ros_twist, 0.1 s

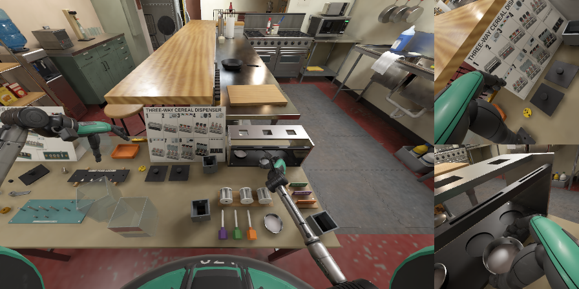R 546 -263 852, 67 26 -70, 41 -91 6, 65, tips 16 5 125, 23 86 126, 6 85 125, -10 43 56, -22 42 51. L 454 385 1065, 1 1 -100, -90 43 0, 96, tips 15 12 123, 21 -106 124, 4 -106 125, -13 -107 122, -28 -104 102. Base. Head 0 45. Camera 87 0 1457, 70 0 -71, 0 -100 0

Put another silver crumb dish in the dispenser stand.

right_twist: {linear: {x: 0.013, y: 0.002, z: -0.006}, angular: {x: 0.00, y: 0.00, z: 0.00}}
right_gripper: {position: 0.050}
right_thumb: {thumb_x: 0.000, thumb_y: 0.000, thumb_z: 0.000}
right_index: {index_x: 0.000, index_y: 0.000, index_z: 0.000}
right_middle: {middle_x: 0.000, middle_y: 0.000, middle_z: 0.000}
right_ring: {ring_x: 0.000, ring_y: 0.000, ring_z: 0.000}
right_little: {little_x: 0.000, little_y: 0.000, little_z: 0.000}
left_twist: {linear: {x: 0.000, y: 0.000, z: 0.000}, angular: {x: 0.00, y: 0.00, z: 0.00}}
left_gripper: {position: 0.096}
left_thumb: {thumb_x: 0.000, thumb_y: 0.000, thumb_z: 0.000}
left_index: {index_x: 0.000, index_y: 0.000, index_z: 0.000}
left_middle: {middle_x: 0.000, middle_y: 0.000, middle_z: 0.000}
left_ring: {ring_x: 0.000, ring_y: 0.000, ring_z: 0.000}
left_little: {little_x: 0.000, little_y: 0.000, little_z: 0.000}
cmd_vel: {linear: {x: 0.000, y: 0.000}, angular: {z: 0.00}}
head: {pan: 0.00, tilt: 0.00}
